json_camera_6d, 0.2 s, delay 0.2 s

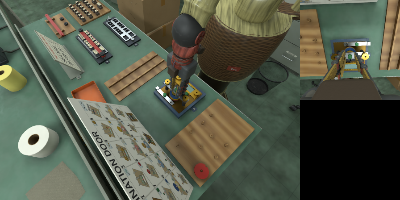R 110 -48 632, 5 47 88, -64 -67 39, 32. Base. Camera 635, -4 -47 -88
{"arm": {"position": [0.110, -0.048, 0.632], "rotation": [-0.771, 0.579, -0.266, -0.635, -0.668, 0.387], "gripper": 0.032}, "base": [0.000, 0.000, 0.000]}

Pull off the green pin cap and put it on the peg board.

{"arm": {"position": [0.111, -0.046, 0.637], "rotation": [-0.771, 0.580, -0.265, -0.636, -0.670, 0.382], "gripper": 0.000}, "base": [0.000, 0.000, 0.000]}
